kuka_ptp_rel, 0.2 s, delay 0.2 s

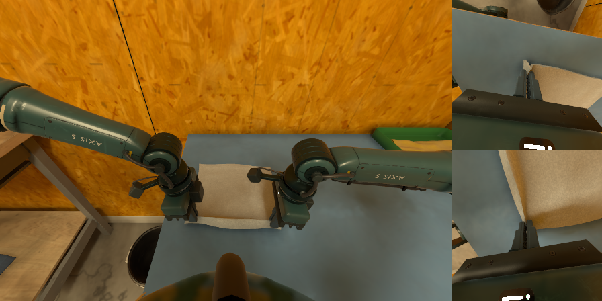R joints 81 46 -91 128 -98 81 -4, 336 -116 828, -1 13 -99, 100 -6 -2, 4. L joints 112 32 -125 124 -83 54 -10, 346 91 828, -2 -14 -99, 100 -5 -1, 4. Torso joints 309. Base. Camera 114 2 1246, 76 2 -65, 2 -100 0

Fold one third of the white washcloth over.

R: PTP_REL {A1 0.58, A2 -1.36, A3 1.39, A4 -5.71, A5 6.80, A6 2.48, A7 -4.20}
R: GRIP(1.5)
L: PTP_REL {A1 -1.48, A2 -0.48, A3 2.42, A4 -5.86, A5 7.97, A6 4.82, A7 -6.84}
L: GRIP(1.7)
